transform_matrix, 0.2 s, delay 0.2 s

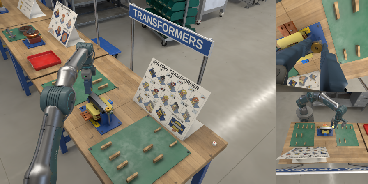R 500 541 130, 0 0 -100, 56 83 0, 31. Base. Camera 114 -413 929, 48 61 -63, 81 -59 4
matrix: -0.828 0.561 -0.003 0.500 0.561 0.828 -0.003 0.541 0.001 -0.004 -1.000 0.130; gripper: 0.031
base: 0.000 0.000 0.000

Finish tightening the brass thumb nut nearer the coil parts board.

matrix: -0.289 0.957 -0.001 0.506 0.957 0.289 -0.002 0.531 -0.002 -0.002 -1.000 0.130; gripper: 0.000
